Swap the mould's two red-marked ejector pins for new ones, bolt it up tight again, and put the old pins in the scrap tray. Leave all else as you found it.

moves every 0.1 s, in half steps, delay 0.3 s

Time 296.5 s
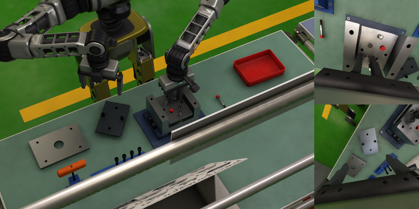C553 R456812498500600500598500478110e387772508 L517839510500600500412500453022e550771572

L487498456
L493502476
L499500492
hold
hold
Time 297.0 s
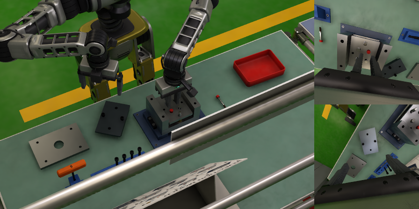C553 R456812498500600500598500478110e387772508 L514832498500600500412500453022e538772566

hold
L500500500
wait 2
L500510500
L500522500
L500528500
L500526500
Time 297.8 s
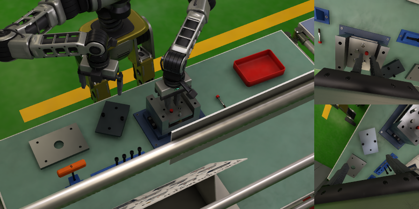C553 R456812498500600500598500478110e387772508 L514832497500600500412500453022e537773566

L499522502
L499520502
L500512500
L501506498
hold
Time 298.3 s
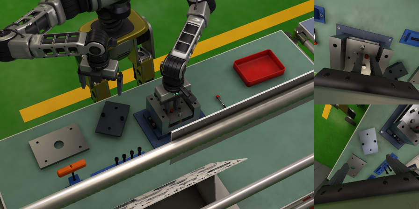C553 R456812498500600500598500478110e387772508 L514839498500600500412500453022e538776565

hold
L498500499500502500478
hold
L499500502
hold
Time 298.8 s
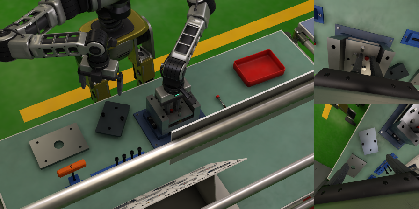C553 R456812498500600500598500478110e387772508 L514840497500600500412500453017e538777565

hold
hold
L500480500
L500458500
L500444500
L500442500
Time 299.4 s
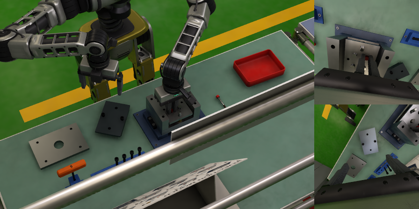C553 R456812498500600500598500478110e387772508 L514840497500600500411500454011e538777565

L500438500
L503436503
L519436515497500497500
L540442530493500496500e552448538
L567468550489498494500
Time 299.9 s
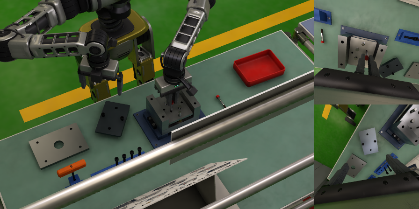C553 R456812498500600500598500478110e387772508 L514828497500600500411500454011e537770566

L585498567487498494500
L591512572485500493500
L592514573484500492500
L590514574485500490500e580488597
L590514574485500490500e570494601
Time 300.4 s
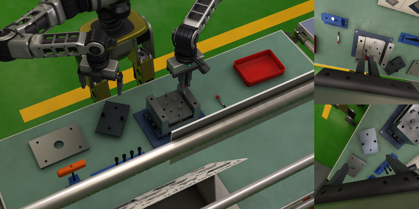C553 R456812498500600500598500478110e387772508 L527816507504600492412500453011e553760578

L591514572485500490500e563504603
L591518569485500493500e557516604
L586538550485500493500e545528587
L578562525485500490500e533538558
L558582493485500490500e520542519
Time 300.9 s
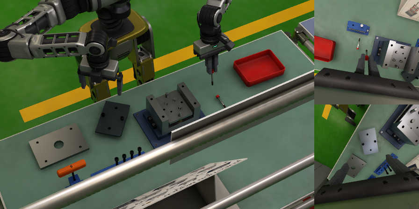C553 R456812498500600500598500478110e387772508 L551820526513596476412500453011e574758604

L537584468484500492500
L521568465485500493500
L513546475489500494500
L506522487
hold
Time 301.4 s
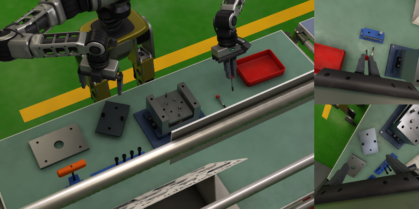C553 R456812498500600500598500478110e387772508 L569836530519591463412500453011e582767616

hold
hold
L500514500
L500530500
L498536506
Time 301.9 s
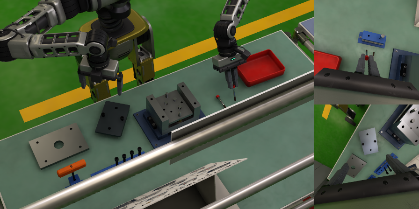C553 R456812498500600500598500478110e387772508 L570842527522588459412500453011e583771614

L495530509
L490526515
L490522518
L491528521
L492532519
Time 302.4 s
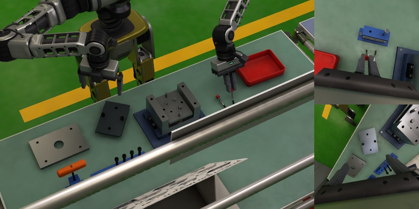C553 R456812498500600500598500478110e387772508 L570849528522588459412500453011e583774613

L492532516
L493530512
L495530509
L496526507
L497516503
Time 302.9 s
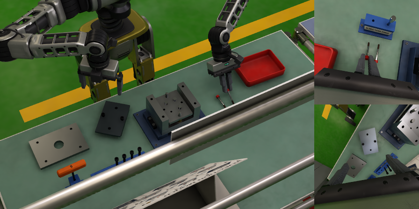C553 R456812498500600500598500478110e387772508 L567856533522588458412500453011e584777615

L499508502500500500510
hold
hold
hold
hold
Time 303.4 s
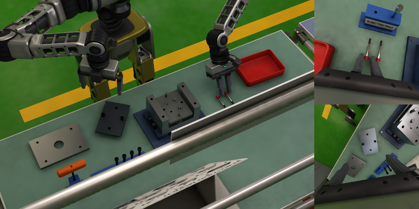C553 R456812498500600500598500478110e387772508 L567860534522588458412500453021e584780614

hold
L500480500e497480500
L500458500502500501500e498472506
L500432497507500504500e495460506
L500418490513500506500
L505420465521500509500
L509432442525500513500
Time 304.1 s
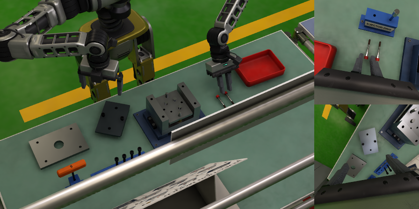C553 R456812498500600500598500478110e387772508 L567856534522588459412500453021e584777615

L510458422527500514500
L509482417527500514503
L508496424524500515500
L509500435521500512500
L510504444518500510500
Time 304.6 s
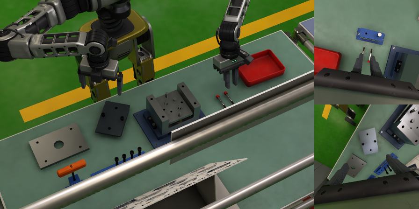C553 R456812498500600500598500478110e387772508 L568838523513596476412501453021e578768604

L508510455516498508500
L510520469515498507500
L508518484
L505508494503500500503
hold
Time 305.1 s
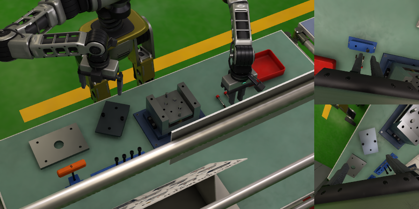C553 R456812498500600500598500478110e387772508 L570839507502600496411500454024e563777580

hold
hold
hold
hold
hold
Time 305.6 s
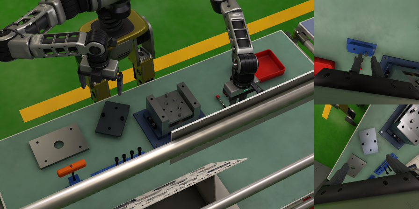C553 R456812498500600500598500478110e387772508 L571841504500600500411500454027e557781575

L503500500
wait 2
L499512502
L499522502
L502526501
L502524501499500502500
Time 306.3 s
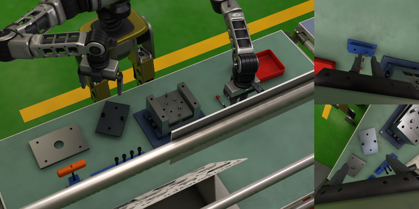C553 R456812498500600500598500478110e387772508 L571841504500600500411500453027e557781575

L500516500
hold
hold
L500500500500500500473
L500500500
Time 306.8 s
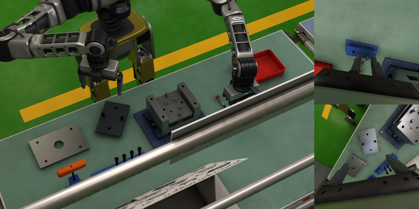C553 R456812498500600500598500478110e387772508 L571847505500600500411499453027e558783575

hold
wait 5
L498500499
hold
hold
hold
